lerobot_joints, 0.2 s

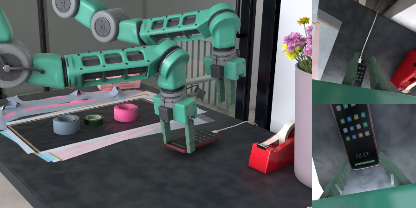R joints -18 -57 64 87 37 -103 2, 312 -112 24, 12 13 -98, 75 -67 0, 73. L joints -28 -18 71 49 130 123 32, 446 34 98, 10 10 -99, 74 -67 1, 24. Torso joints 277. Base. Camera 319 -1252 502, -6 95 -30, 100 6 0
{"right_j1.pos": -18.1, "right_j2.pos": -57.1, "right_j3.pos": 63.9, "right_j4.pos": 86.9, "right_j5.pos": 37.0, "right_j6.pos": -102.6, "right_j7.pos": 1.8, "right_grip.pos": 71, "left_j1.pos": -28.1, "left_j2.pos": -17.9, "left_j3.pos": 71.0, "left_j4.pos": 48.5, "left_j5.pos": 129.8, "left_j6.pos": 122.8, "left_j7.pos": 31.8, "left_grip.pos": 23, "t1.pos": 276.8, "forward.pos": 0.0, "left.pos": 0.0, "turn_left.pos": 0.0}

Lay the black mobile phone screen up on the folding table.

{"right_j1.pos": -15.0, "right_j2.pos": -61.2, "right_j3.pos": 59.7, "right_j4.pos": 93.7, "right_j5.pos": 36.6, "right_j6.pos": -100.8, "right_j7.pos": -2.3, "right_grip.pos": 61, "left_j1.pos": -28.0, "left_j2.pos": -18.5, "left_j3.pos": 74.3, "left_j4.pos": 47.4, "left_j5.pos": 127.9, "left_j6.pos": 125.7, "left_j7.pos": 29.8, "left_grip.pos": 23, "t1.pos": 279.0, "forward.pos": 0.0, "left.pos": 0.0, "turn_left.pos": 0.0}
